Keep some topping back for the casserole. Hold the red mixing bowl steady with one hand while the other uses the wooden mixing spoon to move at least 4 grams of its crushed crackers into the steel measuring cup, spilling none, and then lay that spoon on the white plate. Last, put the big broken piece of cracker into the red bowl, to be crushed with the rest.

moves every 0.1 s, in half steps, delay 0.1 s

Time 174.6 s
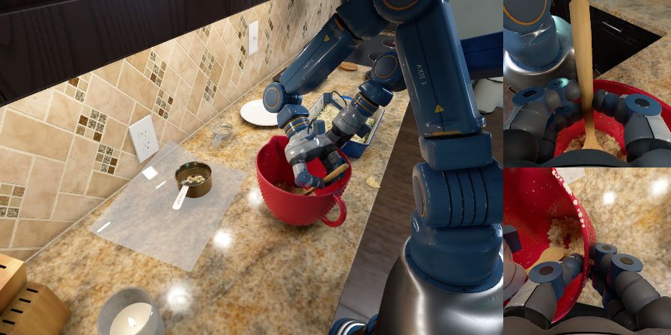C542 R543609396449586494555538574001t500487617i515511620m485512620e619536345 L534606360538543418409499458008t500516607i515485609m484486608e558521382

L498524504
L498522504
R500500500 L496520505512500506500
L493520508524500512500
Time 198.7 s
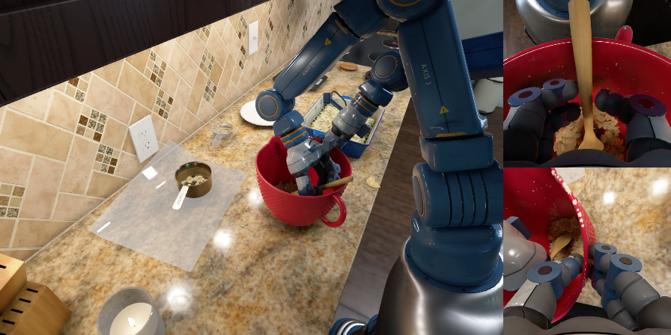C542 R543609396449586494555538574001t500487616i515510620m485511621e619536345 L535616367551570450433496426016t500520608i515482609m484481609e556520378

L498500501506480482500
L498500501506484485500
L500500500504490489500
hold
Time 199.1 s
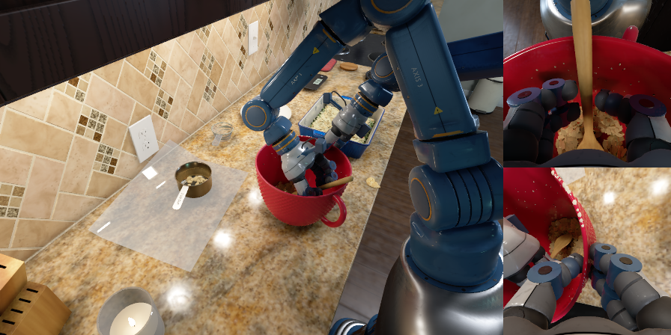C542 R543609396449586494555538574001t500487616i515510620m485511621e619536345 L535616367565565460443507418016t500520608i515481609m484481609e552524381

hold
hold
hold
hold
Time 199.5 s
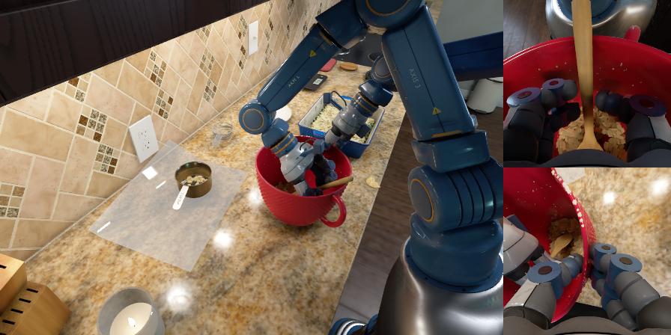C542 R543609396449586494555538574001t500487616i515510620m485511621e619536345 L535616367567564462445508417016t500520608i515481609m484481609e551524381

hold
hold
hold
hold
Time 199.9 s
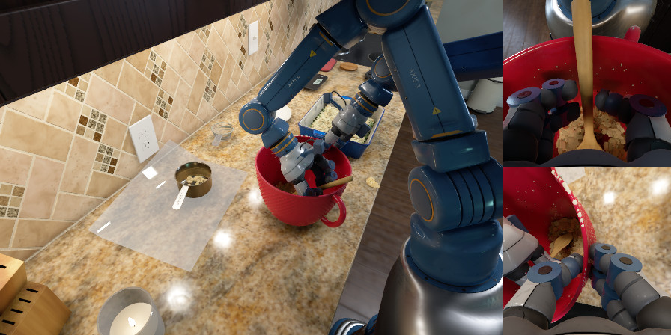C542 R543609396449586494555538574001t500487616i515510620m485511621e619536345 L535616367567564462444508417016t500520608i515481609m484481609e551524381

hold
hold
hold
Ri499497498m500496497
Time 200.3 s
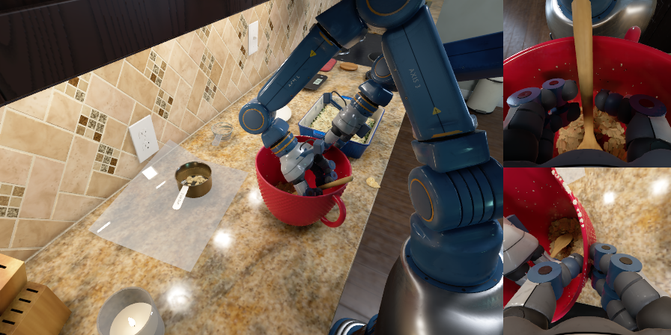C542 R543609396449586494555538574001t500487616i515510620m485511621e619536345 L535616367567564462444508417016t500520608i515481609m484481609e551524381

hold
hold
hold
hold
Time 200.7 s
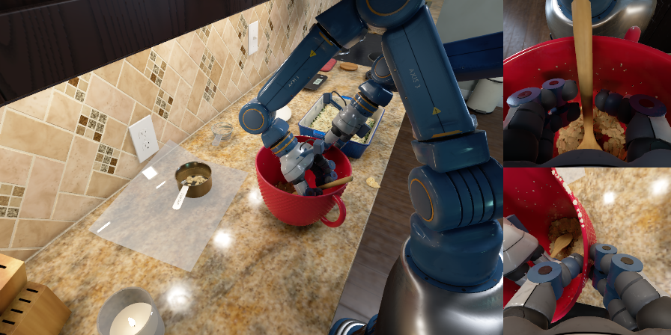C542 R543609396449586494555538574001t500487616i515511620m485511620e619536345 L535616367567564462444508417016t500520608i515481609m484481609e551524381

hold
hold
hold
hold
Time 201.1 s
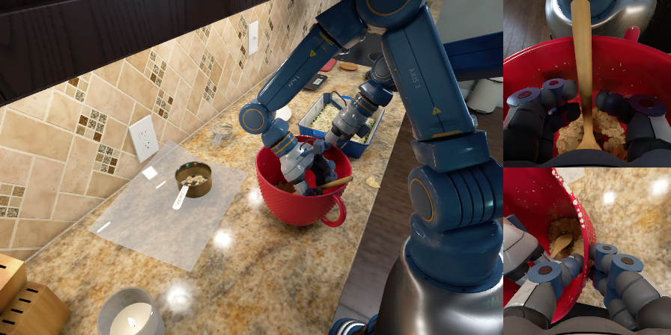C542 R543609396449586494555538574001t500487616i515511620m485511620e619536345 L535616367567564462444508417016t500520608i515481609m484481609e551524381

hold
hold
hold
hold
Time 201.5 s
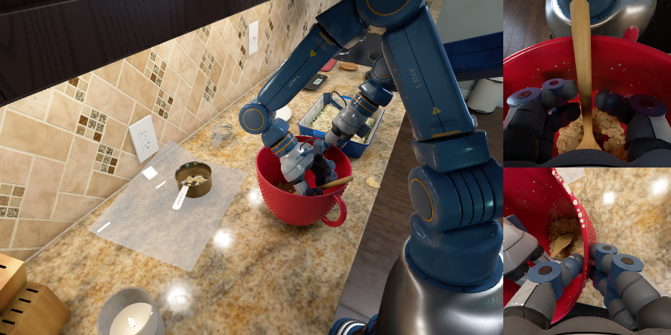C542 R543609396449586494555538574001t500487616i515511620m485512620e619536345 L535616367567564462444508417016t500520608i515481609m484481609e551524381

hold
hold
hold
hold
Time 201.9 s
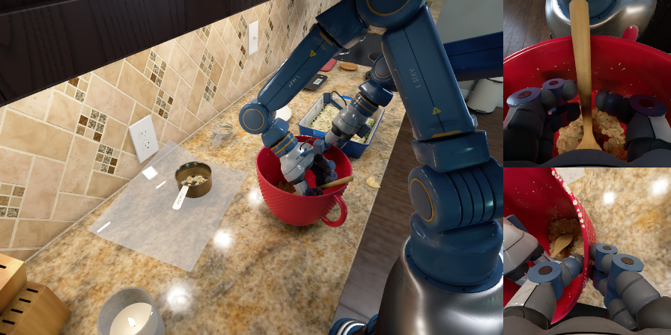C542 R543609396449586494555538574001t500487616i515511620m485512620e619536345 L535616367567564462444508417016t500520608i515481609m484481609e551524381

Ri501496498m499495498
hold
hold
hold
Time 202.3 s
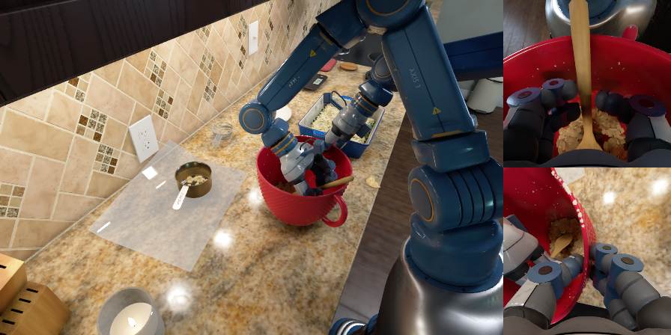C542 R543609396449586494555538574001t500487616i515511620m485512620e619536345 L535616367567564462444508417016t500520608i515481609m484481609e551524381

hold
hold
hold
hold
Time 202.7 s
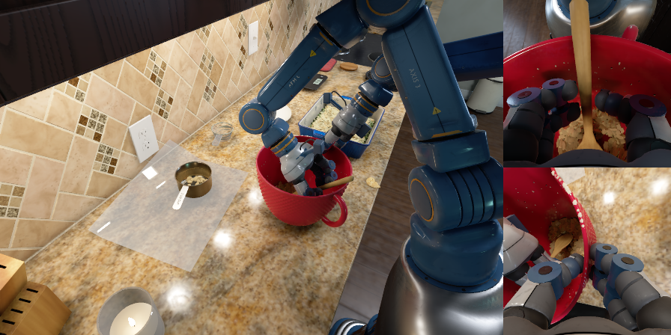C542 R543609396449586494555538574001t500487616i515511620m485512620e619536345 L535616367567564462444508417016t500520608i515481609m484481609e551524381

hold
hold
hold
hold
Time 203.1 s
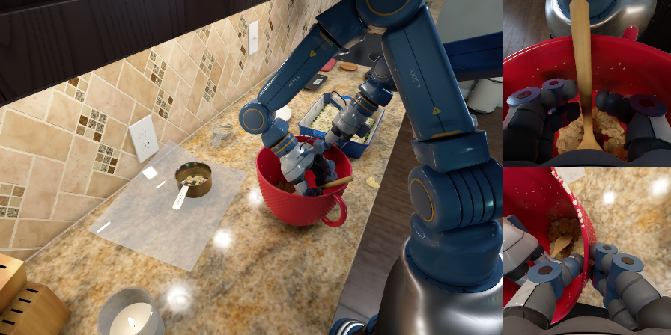C542 R543609396449586494555538574001t500487616i515511620m485512620e619536345 L535616367567564462444508417016t500520608i515481609m484481609e551524381

hold
hold
hold
hold
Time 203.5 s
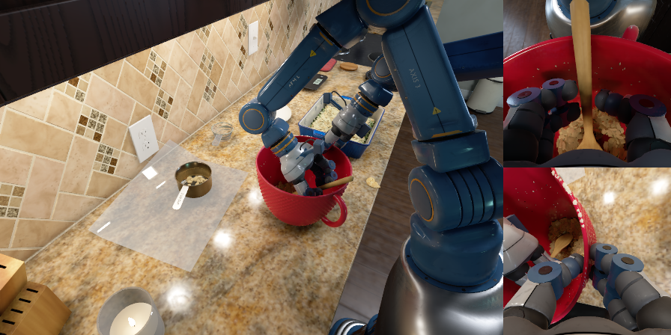C542 R543609396449586494555538574001t500487616i515511620m485512620e619536345 L535616367567564462444508417016t500520608i515481609m484481609e551524381

hold
hold
hold
hold
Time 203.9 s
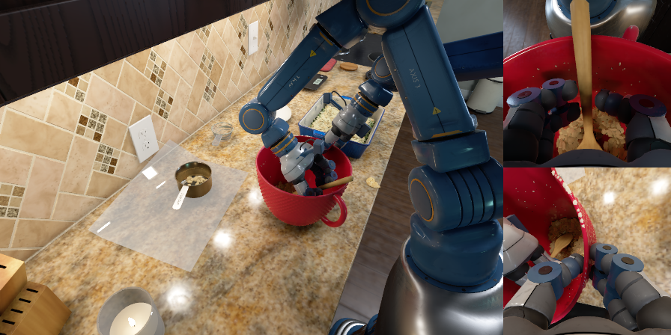C542 R543609396449586494555538574001t500487616i515511620m485512620e619536345 L535616367567564462444508417016t500520608i515481609m484481609e551524381

hold
hold
hold
hold
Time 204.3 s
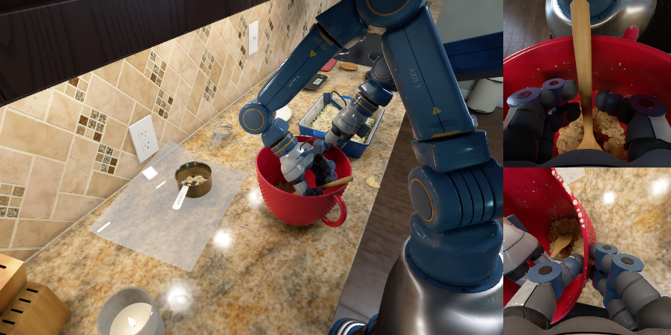C542 R543609396449586494555538574001t500487616i515511620m485512620e619536345 L535616367567564462444508417016t500520608i515481609m484481609e551524381

hold
hold
hold
hold
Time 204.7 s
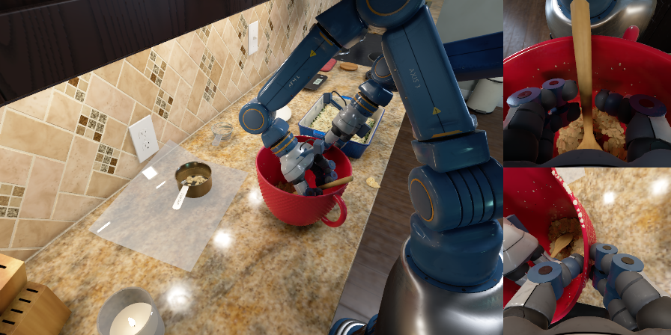C542 R543609396449586494555538574001t500487616i515511620m485512620e619536345 L535616367567564462444508417016t500520608i515481609m484481609e551524381

hold
hold
L500500500498500501500
L502500499500502503500
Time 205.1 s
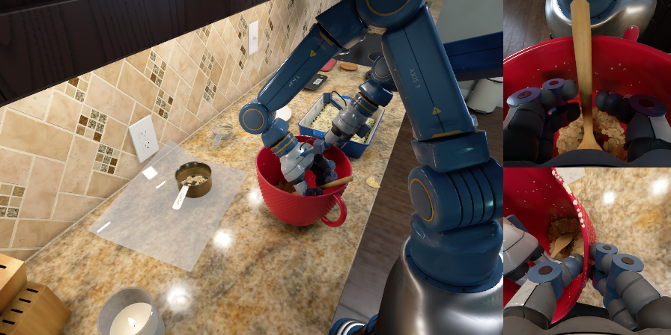C542 R543609396449586494555538574001t500487616i515511620m485512620e619536345 L535616367567564462444508417016t500520608i515481609m484481609e551524381

L502500499500504503500
L502500499500504503500
hold
Rt500505498i500495498
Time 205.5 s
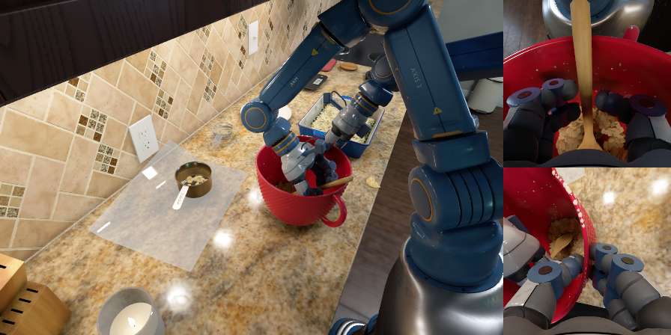C542 R543609396449586494555538574001t500487616i515511620m485511620e619536345 L535616367565565460442507418016t500520608i515481609m484481609e552524381

hold
hold
hold
hold
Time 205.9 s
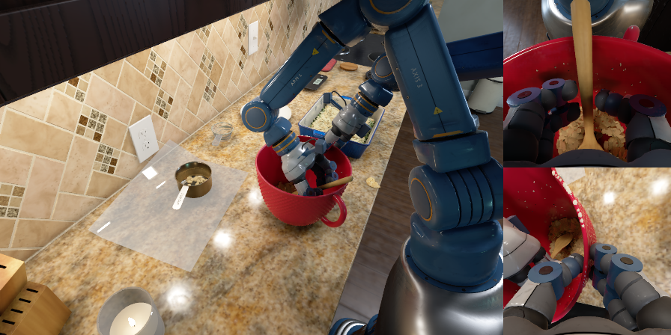C542 R543609396449586494555538574001t500487617i515511620m485511620e619536345 L535616367564565460442507419016t500520608i515481609m484481609e552523381

Lt500499500
Lt500497500i500503500m500503500
Lt500498499i500501500m500501500
L501500502502498499500t500498500i500502500m500502500
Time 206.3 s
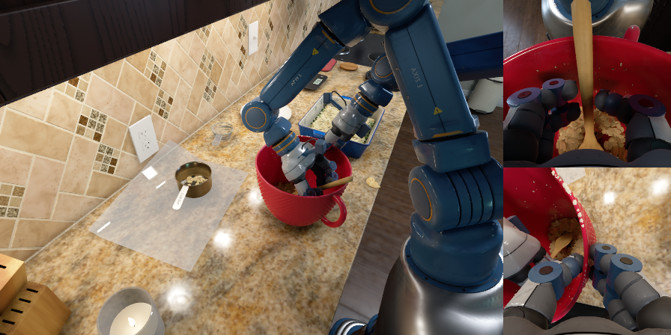C542 R543609396449586494555538574001t500487617i515510620m485511620e619536345 L535616367564565460442507419015t500519608i515481609m484481609e552523381

Rt500505497m500496499
L500498500500500500500t500497498i500503499m500503499
Lt500499500i501500500m501500500
L500500500t500497498i500502499m500502499
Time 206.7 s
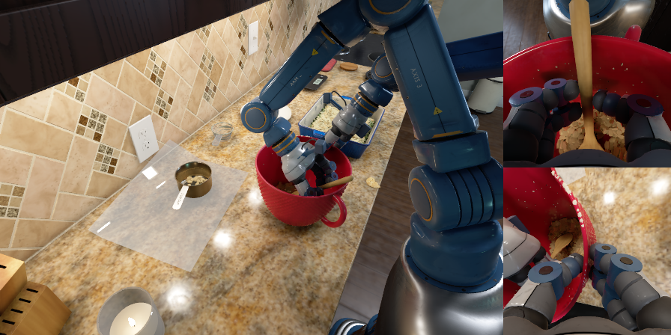C542 R543609396449586494555538574001t500487617i515510620m485511621e619536345 L536616367565565461443507418012t500517608i515483609m484483609e551523380

Lt500496497i500504498m500503498
Lt500495496i500505497m500504497
Lt500496498m500504498
Li500504498
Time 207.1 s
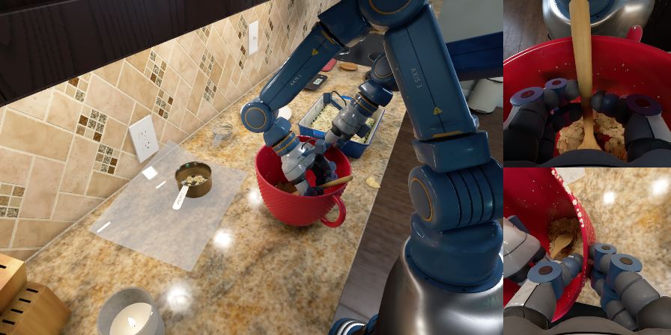C542 R543609396449586494555538574001t500487617i515510620m485510620e619536345 L535616367565565460443507418009t500516606i515484609m485484608e551523381

hold
hold
hold
hold
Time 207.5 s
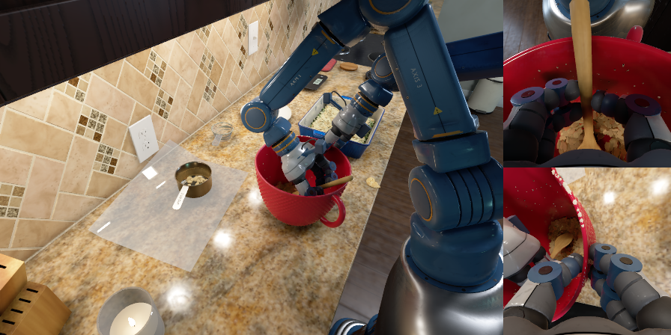C542 R543609396449586494555538574001t500487617i515510620m485510620e619536345 L535616367565565460443507418009t500516607i515484609m485484609e551523381

Li500503498
Lt500497499m500503499
Lt500498499
hold
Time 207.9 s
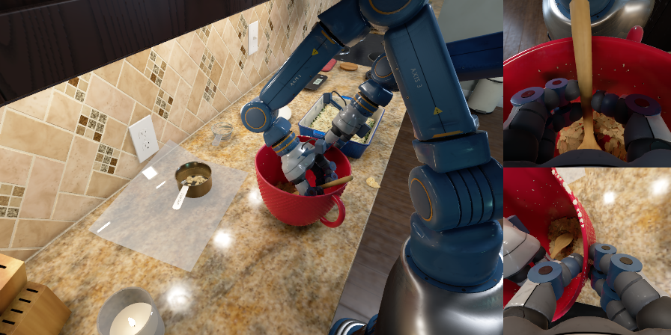C542 R543609396449586494555538574001t500487617i515510620m485510620e619536345 L535616367565565460443507418009t500516607i515484609m485484609e551523381

hold
Lm500502499
Lt500498499i500502499
hold
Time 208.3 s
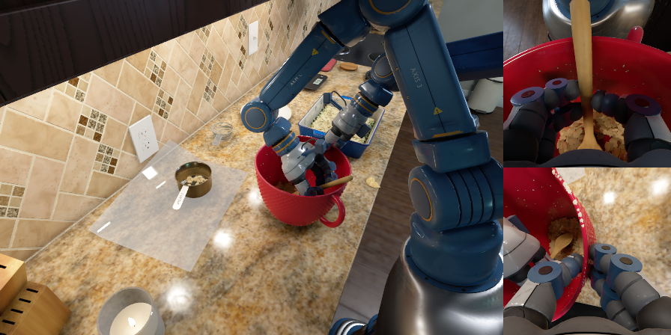C542 R543609396449586494555538574001t500487617i515510620m485510620e619536345 L535616367565565460443507418009t500516607i515484609m485485609e551523380

hold
hold
hold
hold
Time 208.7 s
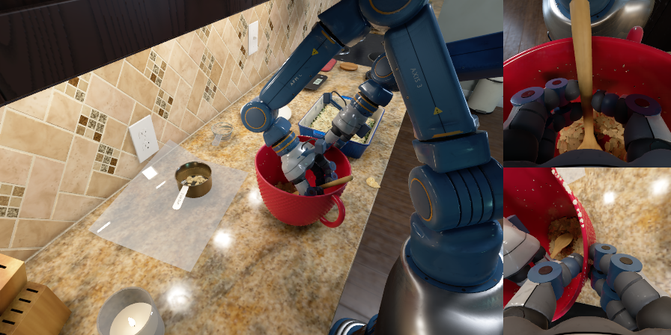C542 R543609396449586494555538574001t500487617i515510620m485510620e619536345 L535616367565565460443507418009t500516607i515484609m485485609e551523380

hold
Rt500506496i499497498m500498498 Lt500499499
hold
hold
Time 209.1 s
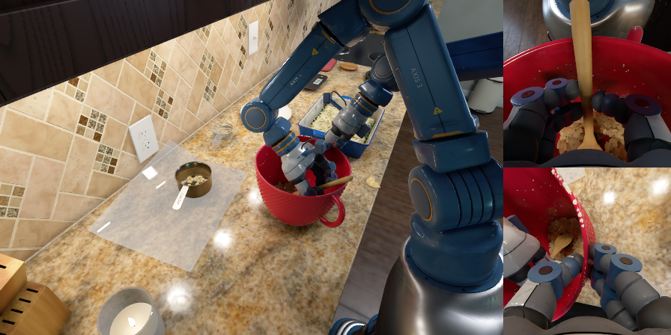C542 R543609396449586494555538574001t500487617i515510620m485510620e619536345 L535616367565565460443507418009t500516607i515484609m485485609e551523380

hold
Lt500498499m500502498
hold
Li500503498
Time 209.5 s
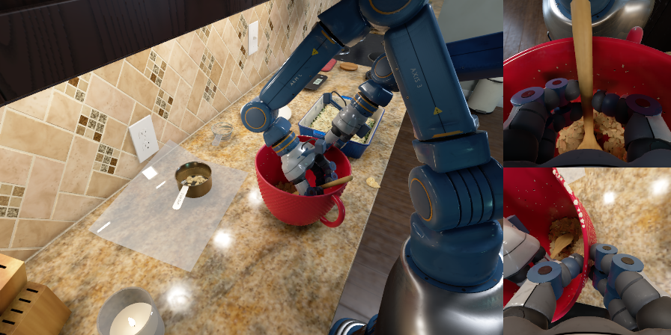C542 R543609396449586494555538574001t500487616i515511620m485511620e619536345 L535616367565565460443507418010t500516607i515484609m485485609e551523381

Lt500497499
hold
Lm500503498
Lt500494496i500505497m500505497
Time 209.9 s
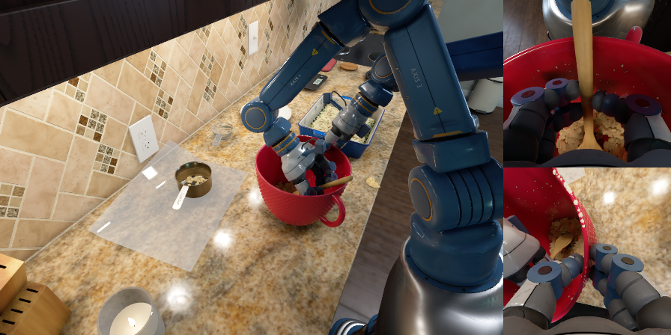C542 R543609396449586494555538574001t500487616i515511620m485512620e619536345 L535616367565565460443507418009t500516608i515484609m485485608e551523381

Lt500491494i500507495m500507495
hold
Li500508495m500508495
hold
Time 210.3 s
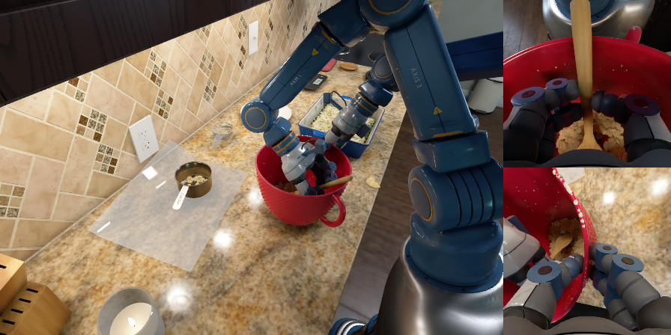C542 R543609396449586494555538574001t500487616i515511620m485512620e619536345 L536616367565565460443507418008t500515607i515485608m485485608e551523381

hold
hold
L498492501499500498500
Ri500495498 L497484502496500495500
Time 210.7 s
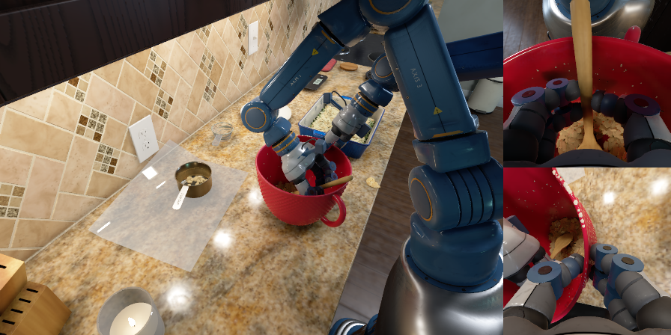C542 R543609396449586494555538574001t500487616i515511620m485512620e619536345 L536616367565565460443507418008t500515607i515485609m485485608e551523381

L496482501495500494500
L497484500496500495500
L498490501
L500496500499500498500
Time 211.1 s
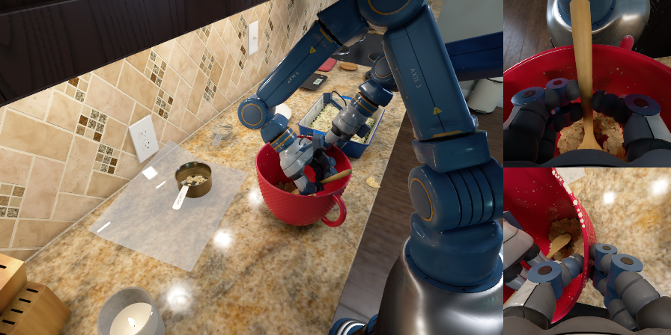C542 R543609396449586494555538574001t500487616i515511620m485512620e619536345 L535613367567562459443507418008t500515607i515485609m485485608e551524381

hold
hold
L499494496498504497500
L499488493492510493500
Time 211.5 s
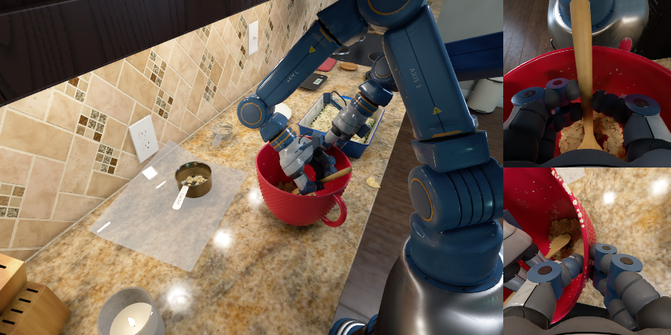C542 R543609396449586494555538574001t500487616i515511620m485512620e619536345 L535612367568561458443507418008t500515607i515485609m485485608e551524381

L503482488490516490500
L505478481489522489500e511504511
L509478473488528491500
L511482471489528493500
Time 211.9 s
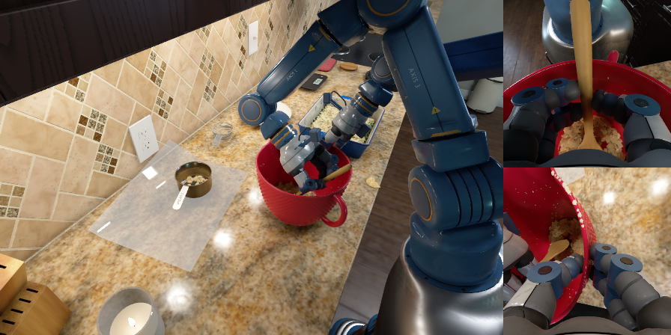C542 R543609396449586494555538574001t500487616i515510620m485512620e619536345 L535609365566553447434505425008t500515607i515485609m485485608e552525383

L506498482494518495500
L500516497
L496526505498500497500
L495524506500500500500
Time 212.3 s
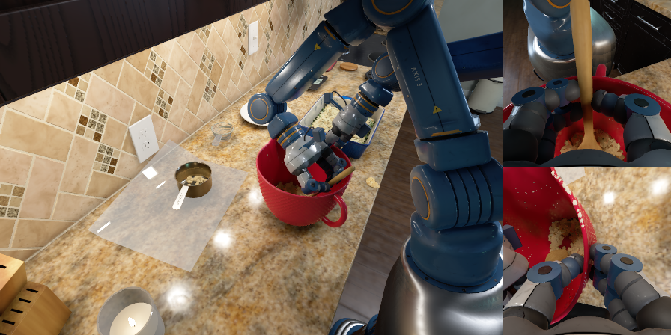C542 R543609396449586494555538574001t500487616i515510620m485512620e619536345 L537609361559548435425504434008t500515607i515485609m485485608e554525384

L493520508508500507500
L492516509517500512500
L489516511519500515500
L487514515519500515500
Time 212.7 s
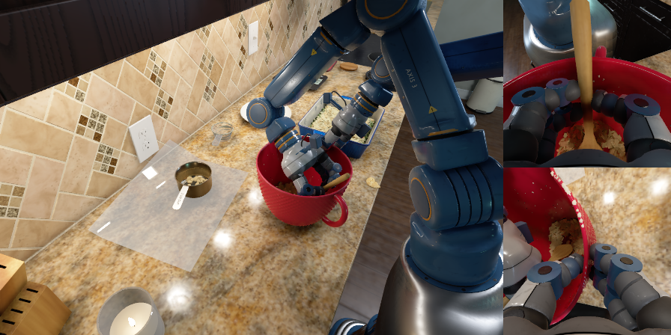C542 R543609396449586494555538574001t500487616i515510620m485512620e619536345 L535613363558553438425505434008t500515607i515485609m485485608e554526385

L485514517517500512500
L485514517516500511500
L485512519514500512500
L486508518513500510500
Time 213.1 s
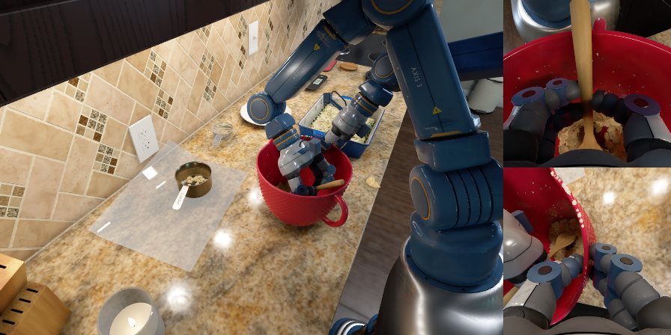C542 R543609396449586494555538574001t500487616i515510620m485512620e619536345 L532617367552566446424506435008t500515607i515485609m485485608e553523381

L490500510514500512500e504482476
L494490505517500512500
L497482502518500514500
L497480500519500515500
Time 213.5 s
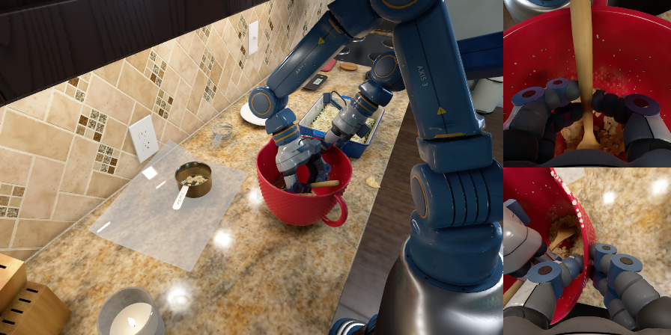C542 R543609396449586494555538574001t500487616i515510620m485512620e619536345 L530617369546576454424507436008t500515607i515485609m485485609e554519375

L499480498518500514500
L500482497518500514500
L500484497518500514500
L500482497520500512500
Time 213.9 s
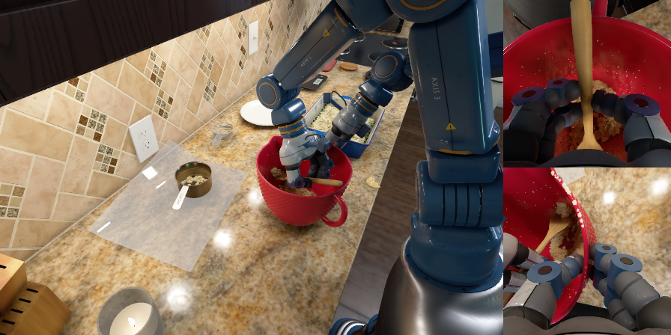C542 R543609396449586494555538574001t500487616i515510620m485512620e619536345 L530613369537586465423507437008t500515607i515485609m485485609e547511347

L503480498518498514500
L505480496518498514500
L509482488517500512500
L514482482513500510500
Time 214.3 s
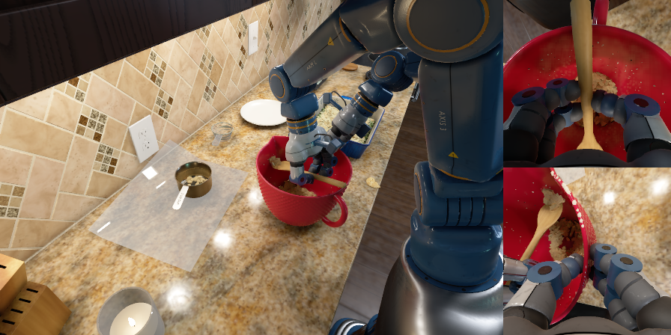C542 R543609396449586494555538574001t500487616i515510620m485512620e619536345 L530609369527594479422508437008t500515607i515485609m485485609e543512324

L515484481508500507500
L513488485506500505500
L507494492
hold
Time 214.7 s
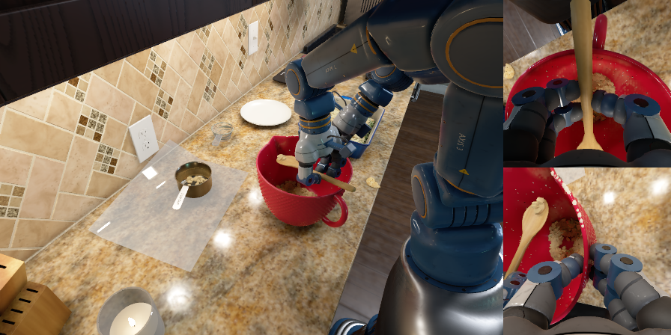C542 R543609396449586494555538574001t500487616i515510620m485512620e619536345 L533605365521597486422508438008t500515607i515485609m485485609e546514310

L500500500
Rt500505498i501495497m499496499
hold
hold
